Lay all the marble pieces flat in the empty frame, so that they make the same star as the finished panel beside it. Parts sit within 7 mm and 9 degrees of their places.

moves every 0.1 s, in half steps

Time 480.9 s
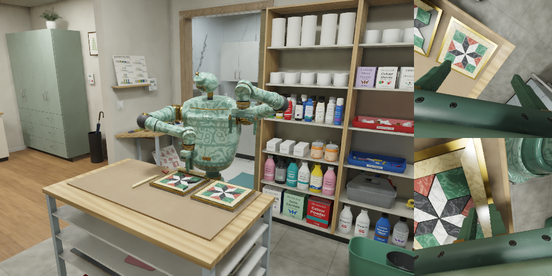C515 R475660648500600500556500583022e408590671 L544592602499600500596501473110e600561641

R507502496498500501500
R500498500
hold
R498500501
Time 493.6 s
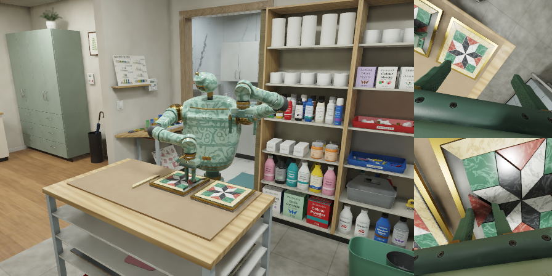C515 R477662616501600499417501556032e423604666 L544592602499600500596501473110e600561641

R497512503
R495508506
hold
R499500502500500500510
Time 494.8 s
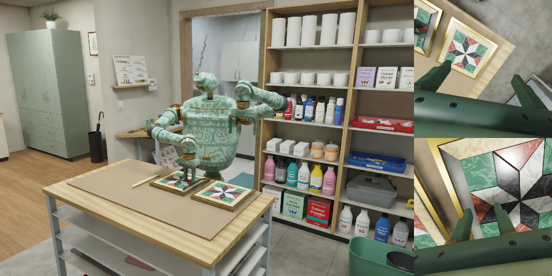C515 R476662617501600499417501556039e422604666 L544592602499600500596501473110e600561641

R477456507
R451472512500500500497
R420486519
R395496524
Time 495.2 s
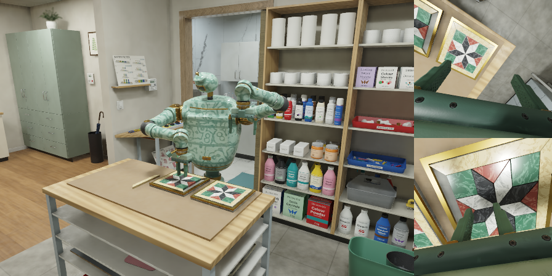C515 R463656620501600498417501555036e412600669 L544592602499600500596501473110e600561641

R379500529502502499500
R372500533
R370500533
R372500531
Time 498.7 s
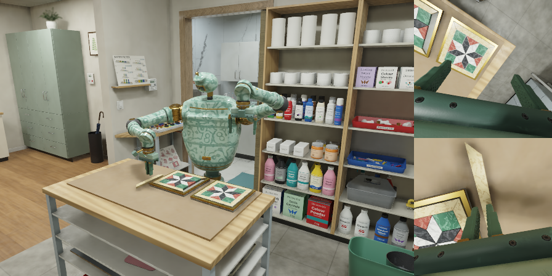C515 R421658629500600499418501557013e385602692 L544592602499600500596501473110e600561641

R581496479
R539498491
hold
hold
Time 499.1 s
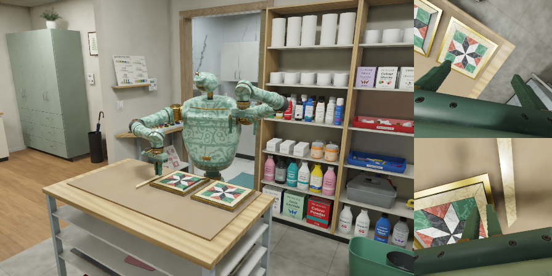C515 R432657626500600499418500557013e390601686 L544592602499600500596501473110e600561641

R485494506
R467488509500500500523
R450492514
R441498519
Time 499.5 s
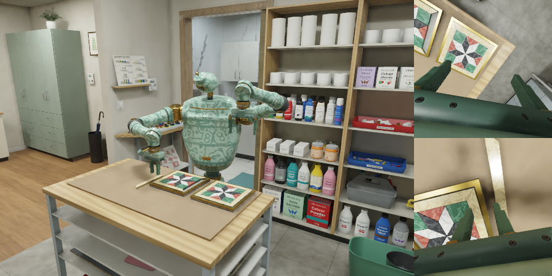C515 R427656628500600499418501557036e387601690 L544592602499600500596501473110e600561641

R449500517
R464498511
R483498505
hold
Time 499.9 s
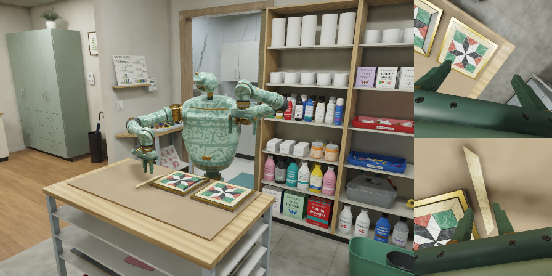C515 R417656631500600499418501557036e383601695 L544592602499600500596501473110e600561641

hold
R501518502
R501538502
R500546500
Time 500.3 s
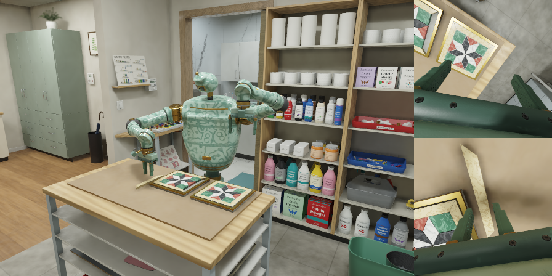C515 R417660631500600499418500557036e383603695 L544592602499600500596501473110e600561641

R500544500
R501534502
R501522502
hold
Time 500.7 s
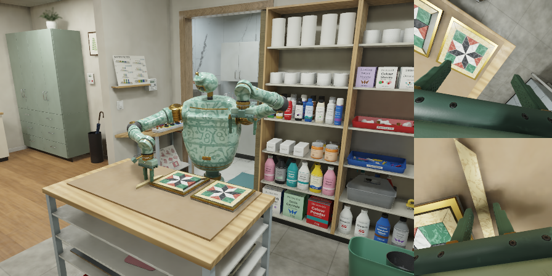C515 R417668631500600499418500557036e384607695 L544592602499600500596501473110e600561641

hold
hold
R500500500500500500477
hold
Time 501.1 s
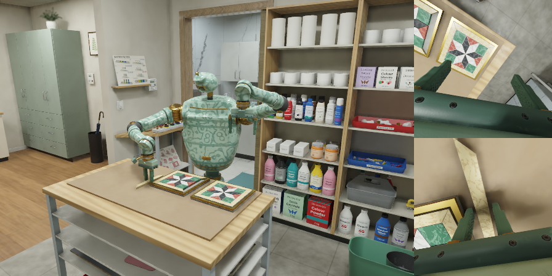C515 R417668631500600499418501557022e384607695 L544592602499600500596501473110e600561641

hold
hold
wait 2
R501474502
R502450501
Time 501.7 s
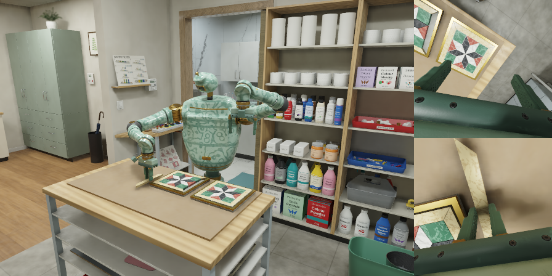C515 R417664631500600499418501557022e384606695 L544592602499600500596501473110e600561641

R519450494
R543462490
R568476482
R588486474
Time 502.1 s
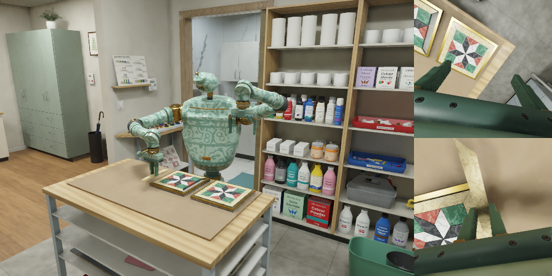C515 R426658628500600499418500557022e387602690 L544592602499600500596501473110e600561641

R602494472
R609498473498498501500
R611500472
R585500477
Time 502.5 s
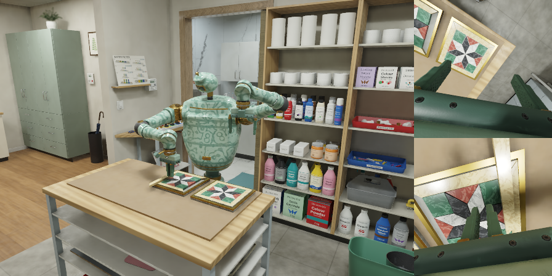C515 R452657621500600499417500556013e401602676 L544592602499600500596501473110e600561641

R539500491
hold
hold
R481486506
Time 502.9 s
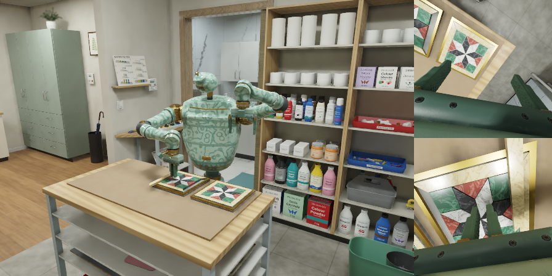C515 R453657621500600499417501556013e404602674 L544592602499600500596501473110e600561641

R464472511500500500523
R442466517
R427470521
R436480516
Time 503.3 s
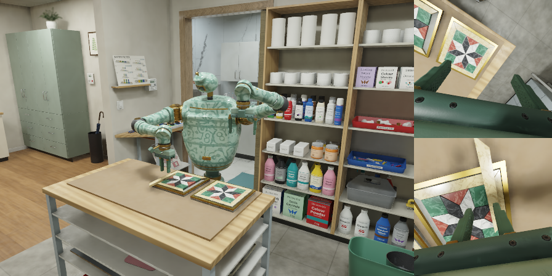C515 R440651624500600498417501556036e396598680 L544592602499600500596501473110e600561641

R458492512
R479498506502500499500
hold
hold
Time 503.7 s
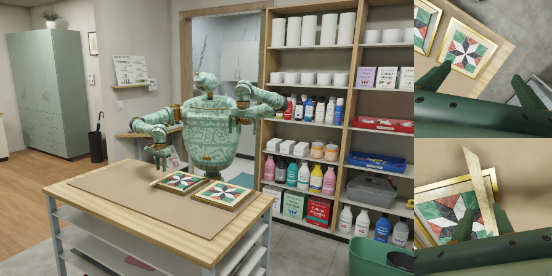C515 R436650625500600499417501556036e392598683 L544592602499600500596501473110e600561641

hold
R501520502
R502540501
R502546499
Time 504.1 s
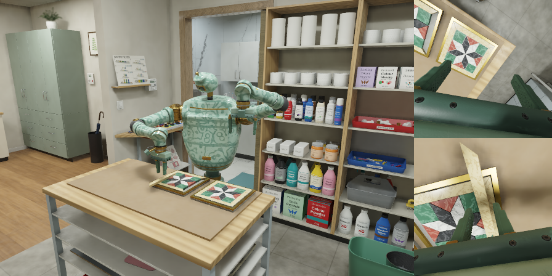C515 R436656625500600500417500556036e393600683 L544592602499600500596501473110e600561641

R500544500
R500534500
R500520500498500501500
R501508502
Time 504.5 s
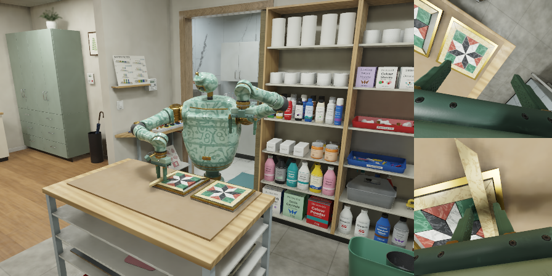C515 R436663625500600499417501556036e393605684 L544592602499600500596501473110e600561641

hold
hold
R500500500500500500477
hold
R501498502
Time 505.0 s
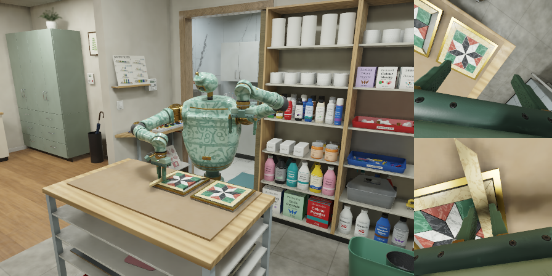C515 R436663625500600499417501556022e393605684 L544592602499600500596501473110e600561641

R501498502
hold
hold
R501478502
R504460501
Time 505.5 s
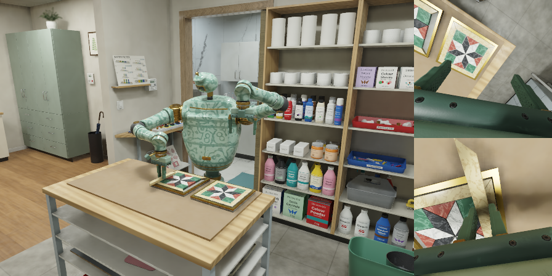C515 R436660625500600499417501556022e393604684 L544592602499600500596501473110e600561641

R522468496
R547488489
R575498480
R599498474
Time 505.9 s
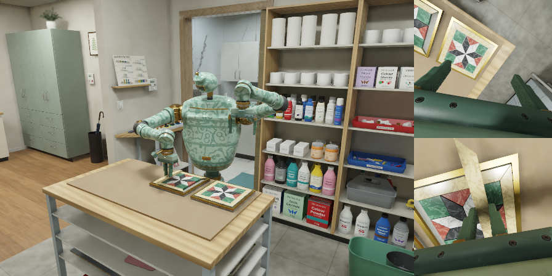C515 R449657622500600499417500556022e399602678 L544592602499600500596501473110e600561641

R614498469
R620498469
R613502472
R597506476
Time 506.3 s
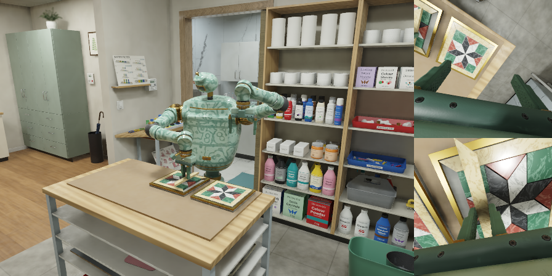C515 R474658615500600500417500556022e419602666 L544592602499600500596501473110e600561641

R574510481
R551512487
R526508495
hold
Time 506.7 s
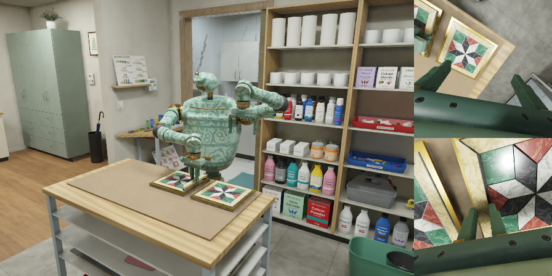C515 R483660613500600499417500556022e431603663 L544592602499600500596501473110e600561641

R500498500500498500500
hold
hold
R501506502
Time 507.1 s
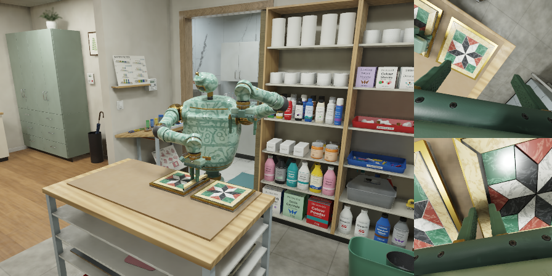C515 R483660613500600499417500556022e431603663 L544592602499600500596501473110e600561641

R499512502
R498514501
R498512501
R497506503
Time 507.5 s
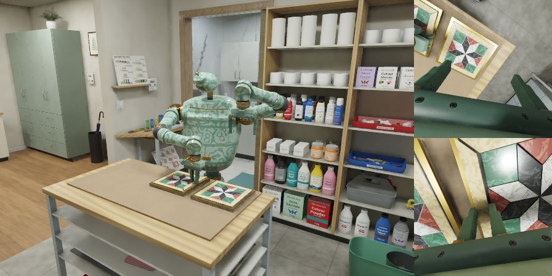C515 R483663613500600500417500556022e431605664 L544592602499600500596501473110e600561641

R493502506
R495502506
R499504502
hold
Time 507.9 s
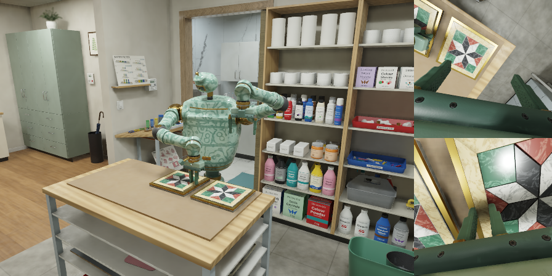C515 R482665613500600500417500556022e430606664 L544592602499600500596501473110e600561641

hold
hold
R501500502499500498510
R500500500499500498507
R500498500
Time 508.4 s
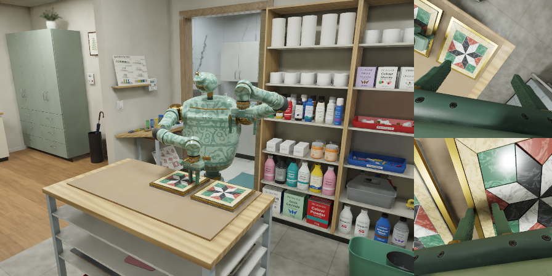C515 R482665613501600499417501556029e430606664 L544592602499600500596501473110e600561641

hold
hold
hold
R501474502
R499446502501500502540
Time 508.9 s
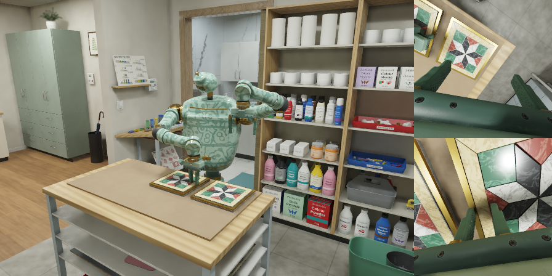C515 R482662613501600499417501556029e430605664 L544592602499600500596501473110e600561641

R485426504501500502540
R468418511500500500540
R447422519500500500540
R430430524500500500540
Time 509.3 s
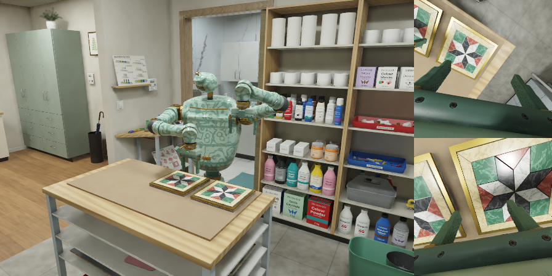C515 R476646616500600499417501556098e422595665 L544592602499600500596501473110e600561641

R420438527500500500512
R419446528
R424458526
R433466521
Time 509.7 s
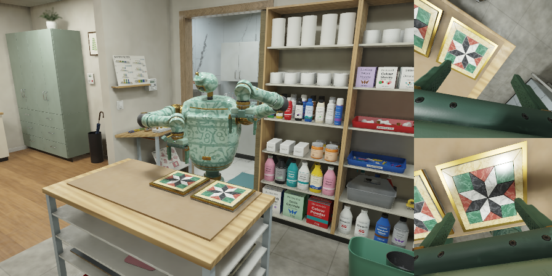C515 R461635621500600498417501556110e406587672 L544592602499600500596501473110e600561641

R449474517
R464482513
R481492507
hold
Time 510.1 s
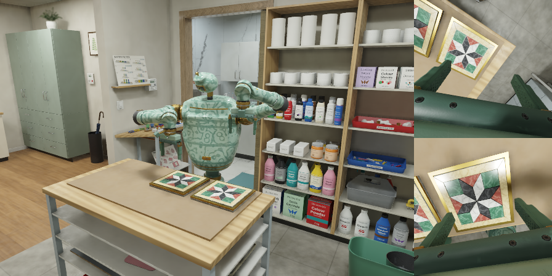C515 R450630624500600498417501556110e400585676 L544592602499600500596501473110e600561641

R498500501
hold
hold
R501498502
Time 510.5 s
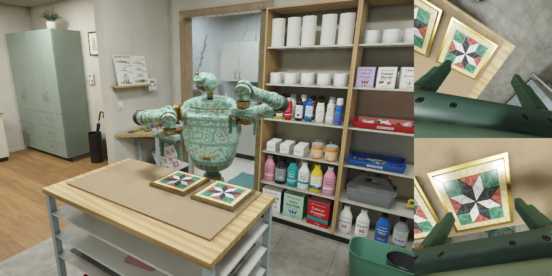C515 R450630624500600499417501556110e400585676 L544592602499600500596501473110e600561641

hold
hold
hold
hold
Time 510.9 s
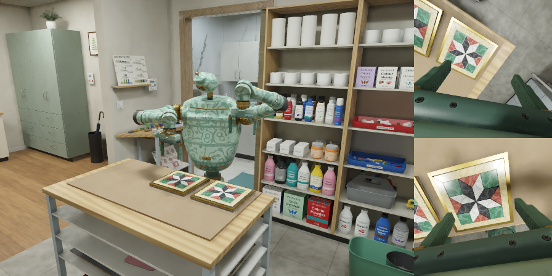C515 R450630624500600499417501556110e400585676 L544592602499600500596501473110e600561641

hold
hold
hold
hold
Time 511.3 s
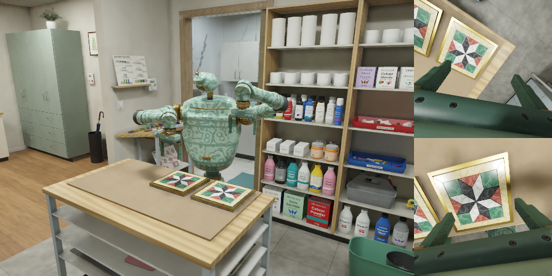C515 R450630624500600499417501556110e400585676 L544592602499600500596501473110e600561641

done
